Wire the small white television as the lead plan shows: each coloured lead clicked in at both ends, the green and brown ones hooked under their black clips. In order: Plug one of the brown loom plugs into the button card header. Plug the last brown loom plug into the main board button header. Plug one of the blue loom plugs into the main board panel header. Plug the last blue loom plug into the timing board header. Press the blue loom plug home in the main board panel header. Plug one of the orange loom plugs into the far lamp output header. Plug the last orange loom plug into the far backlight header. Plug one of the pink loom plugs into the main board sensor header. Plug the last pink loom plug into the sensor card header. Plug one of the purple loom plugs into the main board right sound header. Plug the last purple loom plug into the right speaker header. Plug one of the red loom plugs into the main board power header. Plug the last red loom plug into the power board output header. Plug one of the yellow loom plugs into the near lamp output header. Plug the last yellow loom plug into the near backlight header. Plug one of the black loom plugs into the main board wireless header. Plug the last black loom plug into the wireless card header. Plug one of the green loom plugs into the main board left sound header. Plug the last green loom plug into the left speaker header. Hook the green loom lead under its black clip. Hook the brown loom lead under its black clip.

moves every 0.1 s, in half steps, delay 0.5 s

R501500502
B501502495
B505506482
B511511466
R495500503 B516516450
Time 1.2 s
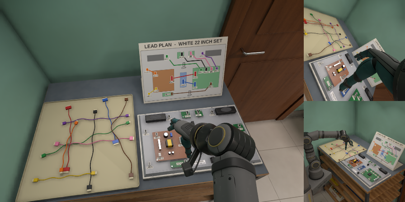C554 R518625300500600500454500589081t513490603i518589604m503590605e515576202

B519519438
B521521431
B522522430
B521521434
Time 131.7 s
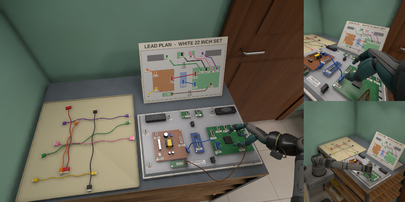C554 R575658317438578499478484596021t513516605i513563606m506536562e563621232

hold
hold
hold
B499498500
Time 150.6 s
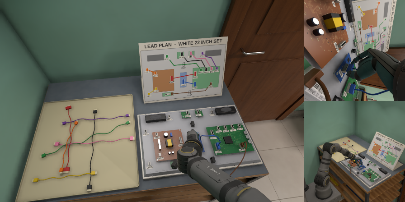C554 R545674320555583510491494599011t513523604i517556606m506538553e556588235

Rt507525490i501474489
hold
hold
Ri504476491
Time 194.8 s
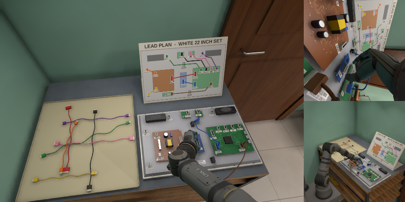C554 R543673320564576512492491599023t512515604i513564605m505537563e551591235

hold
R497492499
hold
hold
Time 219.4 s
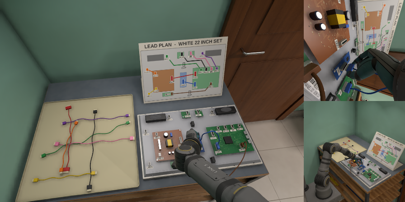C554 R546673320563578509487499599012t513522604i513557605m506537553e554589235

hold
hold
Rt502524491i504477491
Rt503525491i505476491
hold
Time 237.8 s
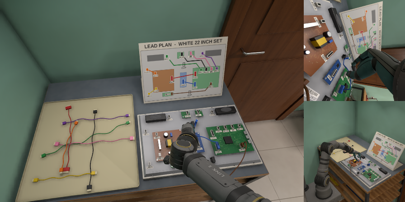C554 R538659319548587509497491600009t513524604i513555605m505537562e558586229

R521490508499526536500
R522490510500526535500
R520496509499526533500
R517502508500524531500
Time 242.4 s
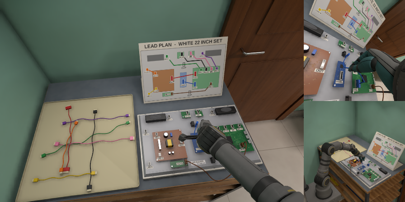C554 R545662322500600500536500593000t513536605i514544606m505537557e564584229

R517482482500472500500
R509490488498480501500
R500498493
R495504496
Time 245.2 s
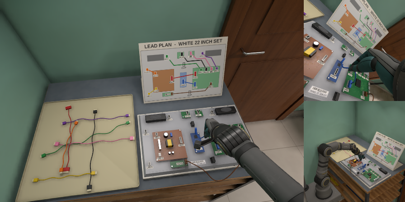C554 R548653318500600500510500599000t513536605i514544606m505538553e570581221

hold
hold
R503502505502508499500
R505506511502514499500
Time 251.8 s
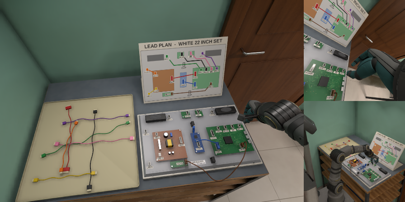C554 R585645331499600500529500596008t513524605i513554605m505536562e601580232

R482538474502476538500
R479540473501476537500t500499500
R476542472502476538500
R476542472503478536500
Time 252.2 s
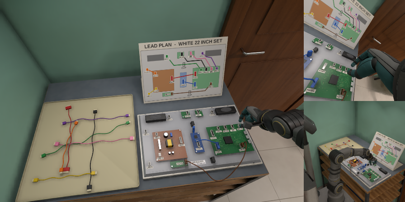C554 R582650327482598500518503598005t513527604i513552605m505536562e602579228

R475542475503478536500
R475542478504480533500
R473542483505486523500
R473538491
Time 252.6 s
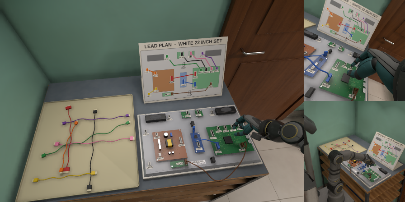C554 R578656323463593498503504600007t513525604i513553605m505536563e604579227

R481528495
hold
hold
hold
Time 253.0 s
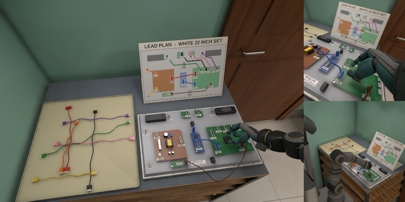C554 R573663318446584493491502600007t513525604i513553605m505536563e603580231

hold
hold
hold
hold
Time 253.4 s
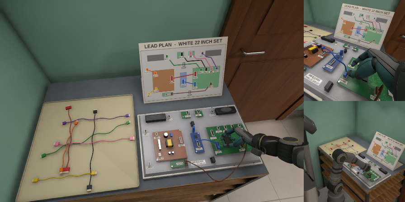C554 R570668317443582494489500599007t513525604i513553605m505536563e602580235

R497506499
R493510500498500501500
R490516499
R488516500
R487516498
R487516498
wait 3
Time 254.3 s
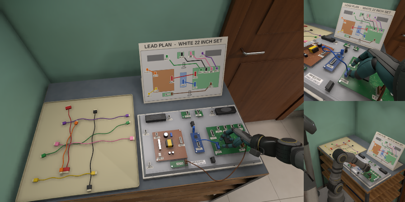C554 R568669317443582493489501599007t513525604i513553605m505536563e602581236

hold
Rt500504500i500496500
R501500502
Rt500504500i501495500
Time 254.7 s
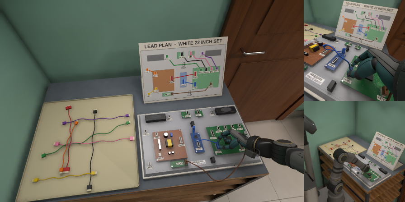C554 R567672317443582493489501599007t513525604i513553605m505536563e601581237

Rt500504500i501495500
Rt500504500i501495500
Rt500504500i500495500
Rt500504500i500495500
Rt500504500i501495499
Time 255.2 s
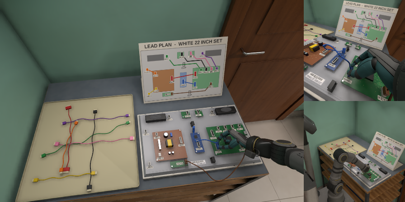C554 R566672317443582493489501599003t513528604i513550605m505536563e601581238

Rt500505500i501494499
Rt500507500
Rt500506498i501494498m500500499
Rt500513495i502487495m500500498
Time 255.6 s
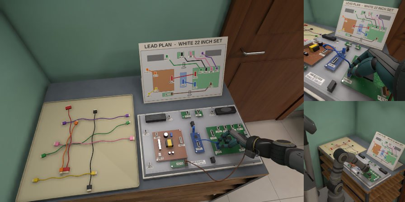C554 R566672317443582493489501599000t513532604i514546606m505536563e601581238

Rt501518492i503481492m500500497
Ri503482492m500500497
Rt502517493m500500497
Rt502518492i503482491m500500497
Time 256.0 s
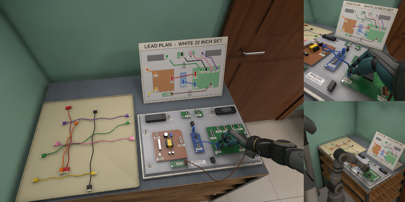C554 R566672317443582493489501599000t513533606i514544606m505536563e601581238

hold
Rm500500497
hold
Rm500500497
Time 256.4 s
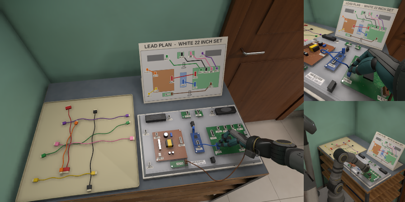C554 R566672317443582493489501599000t513535605i515541605m505536560e601581238

Rt502519492
R500502500t502523490i504477488m500501498
R500504500
R500506500501500502500t502524489i504477487m500501499
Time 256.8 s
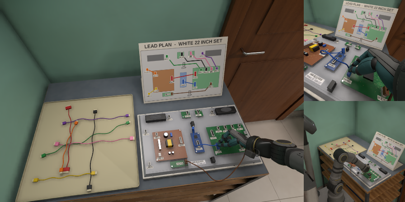C554 R566672317443582493489501599000t513535605i515541605m505536557e601581238

R501510502503500501500
R501512502506500501500
R501514502
R501516502506500501500
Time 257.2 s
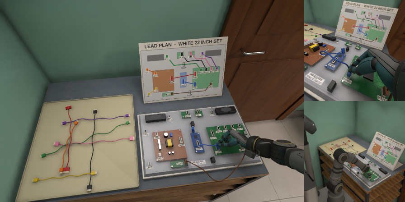C554 R566672317443582493489501599000t513535605i515541605m505537554e601581238

R500520500504500500500
R500520500504500500500
hold
hold
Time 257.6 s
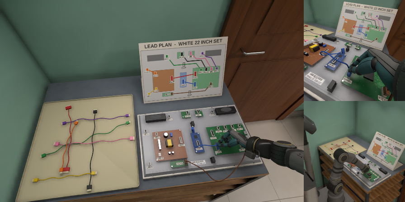C554 R566672317442582494489499599000t513535605i515541605m505538553e601581238

hold
hold
R497524499502500499500
R496526498504500500500
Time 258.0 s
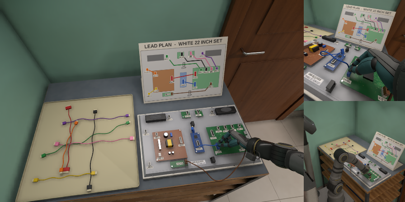C554 R567673317442581497489495599000t513536605i515542605m505538553e601581239

R494528499
Rt500522490
hold
hold
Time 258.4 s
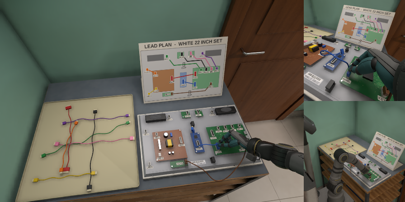C554 R567673317442581498489495599000t514535605i515542605m505538553e601582239

hold
R493508500488500496500
R494496501482500494500
R494494501482500494500
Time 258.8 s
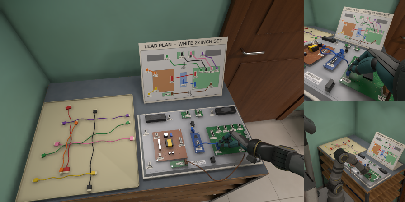C554 R567673317441581500489492599000t517536604i515542605m505538553e601582239

hold
hold
hold
hold
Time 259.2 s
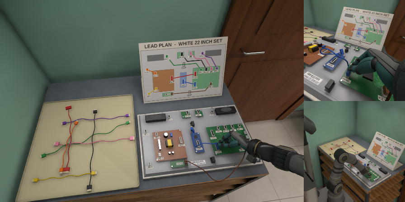C554 R567673317441581498489495599000t517536605i515542605m505538553e601582239

hold
Rt502516493i503483492m500500501
Rt501502498i500498498m500500505
Rt500491500i498510500m500498507
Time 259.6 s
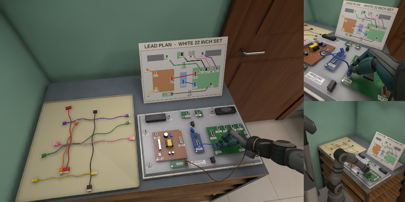C554 R566672317443582493489501599000t513536605i515542605m505538553e601581238

Rt500489500i498512500m500499507
Ri498512500m500500502
Rt500494500i499506500m500500502
Rt500497500m500500502
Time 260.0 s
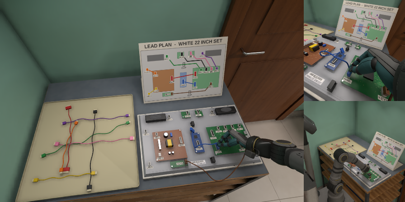C554 R566672317443582493489501599000t512536605i514542605m505538553e601581238

R501498502t500499500i500499500m500500502
hold
hold
Rt500501500
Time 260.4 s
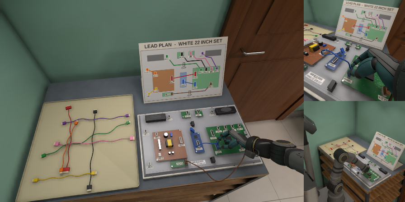C554 R566672317443582493489501599005t513527604i513552605m505536560e601581238

hold
hold
R508488502
R515474502
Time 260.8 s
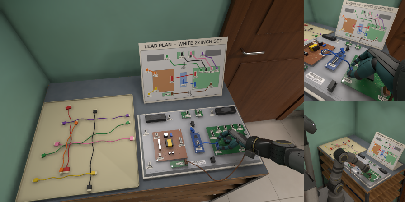C554 R566672317443582493489501599008t512524604i513554605m505537562e601581238

R523464503
R523462503502500499500
R517474504
hold
R504496502
hold
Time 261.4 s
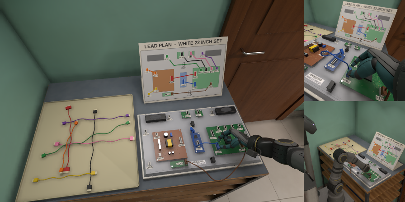C554 R568670317443582493489501599007t512525604i513554605m505537562e601581237

hold
hold
hold
hold
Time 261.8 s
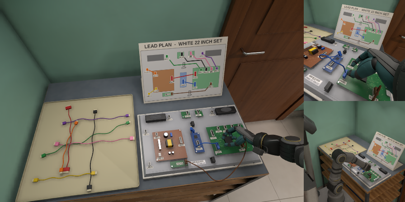C554 R570666317443582493489500599007t512525604i513554605m505537562e603580233

Rt500499500i500502501m500500501
Rt500491501i500511502m499500509
Rt500479502i502522502m498512529
Rt500470500i502527500m497537540
Rt500472497i504524497m499549532
Ri504515497m500537515
Rm501523502
Rm500510500
Rm500506500
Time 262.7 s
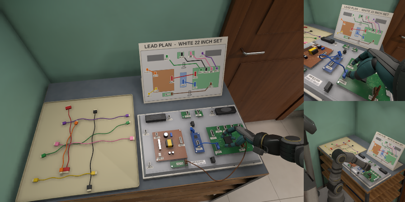C554 R570666317443582493489500599021t512517606i513564607m505537573e603580233

hold
hold
hold
hold
